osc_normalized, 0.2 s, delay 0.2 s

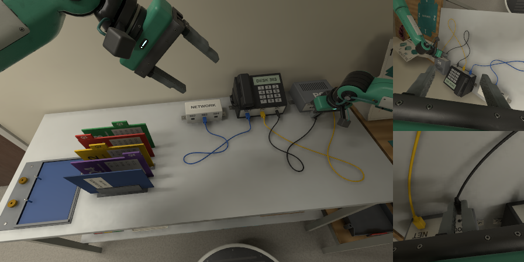R 649 -352 40, 31 0 -95, 0 100 0, 10. L 484 123 416, 0 -70 -71, -1 71 -70, 79. Base. Camera 178 134 643, 59 -1 -80, -8 -100 -5

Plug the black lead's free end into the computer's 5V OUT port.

[0.050, -0.009, -0.005, 0.000, 0.000, 0.000, 1.00, 0.002, 0.000, -0.001, 0.000, 0.000, 0.000, -0.44, 0.000, 0.000, 0.000]
